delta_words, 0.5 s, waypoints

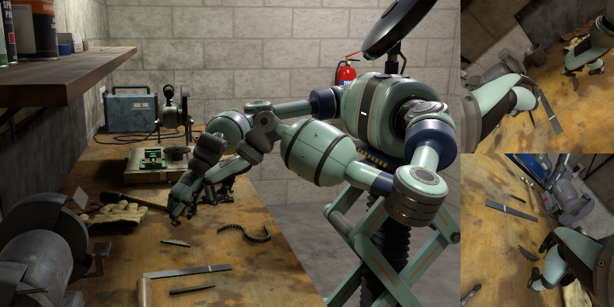R -124 475 1071, -20 98 8, -47 -2 -88, 22, tips 16 21 107, 17 72 108, 7 43 74, -10 40 66. L -24 382 930, -2 100 -1, 99 2 17, 0, tips 33 -78 95, 28 -109 121, 5 -40 64, -10 -37 59. Camera 1380, 0 26 97, 100 0 0

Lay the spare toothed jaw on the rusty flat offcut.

R left 11 down 46 near 26 tipnear 1 ccw 1 open 1t500500500i500500500m500500500r500500500 L right 0t500500500i500501501m500500500r500500500
